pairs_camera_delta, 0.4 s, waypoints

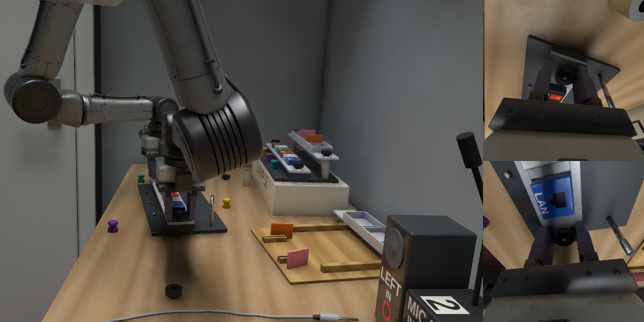R -130 106 973, -6 98 21, 96 -1 29, 35. L -223 33 1279, -5 98 21, 89 -5 46, 34. Camera 362, 6 -98 -21

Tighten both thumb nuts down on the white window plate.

R: position x=+0 y=-1 z=+0 rotation rx=+2.7 ry=-48.0 rz=-10.6 grip=-35 | L: position x=+0 y=+0 z=+0 rotation rx=+3.0 ry=-48.0 rz=-10.0 grip=-34
